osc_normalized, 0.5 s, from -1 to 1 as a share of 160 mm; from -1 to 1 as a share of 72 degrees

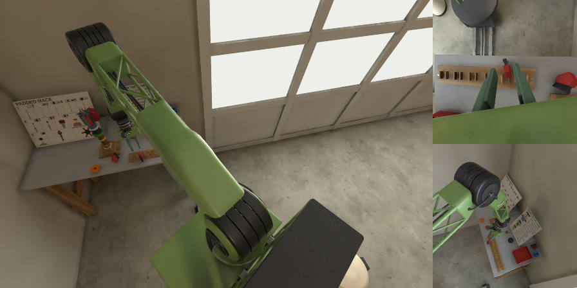R 802 1 107, -48 14 -87, 27 96 0, 31. Base. Camera -7 143 1066, 43 -42 -80, -70 -71 0

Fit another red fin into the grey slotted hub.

[-0.001, -0.001, -0.044, 0.000, 0.000, 0.000, 0.41, 0.000, 0.000, 0.000]
